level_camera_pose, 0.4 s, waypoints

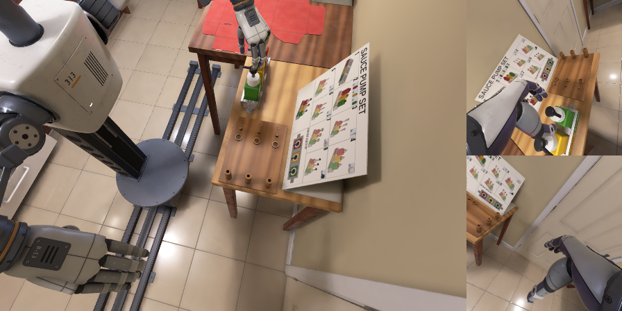R -228 433 13, 0 100 0, 97 0 -23, 96, tips 15 -12 123, 21 106 124, 4 106 125, -13 107 122, -28 104 102. L 32 555 578, -1 100 1, -55 -1 83, 60, tips 14 -9 125, 24 -85 126, 6 -84 125, -10 -40 66, -22 -39 59. Base. Camera 1626, -3 92 40, 100 3 0
R443608253500600500597500477096t500500500i500500500m500500500r500500500l500500500 L508639395499600501445499583060t500500500i500500500m500500500r500500500l500500500 B500500500

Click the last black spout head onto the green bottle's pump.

L488631399499600500423500564059t501500500r500500499
